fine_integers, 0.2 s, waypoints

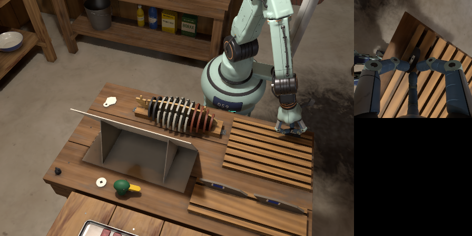R 233 284 913, 1 37 -93, 100 -1 0, 16, tips 0 -16 132, 14 8 132, -14 8 132. Base. Camera 1077 29 1882, -61 -17 -77, -29 96 2
23251,28382,91322,-20198,-20084,-3955,1578,0,-1595,13242,1364,807,13225,-1379,785,13215,0,0,0

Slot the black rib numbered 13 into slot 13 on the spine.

23232,28371,91218,-20199,-20081,-3982,858,0,-1163,13240,971,612,13221,-1018,605,13207,-6,1,4
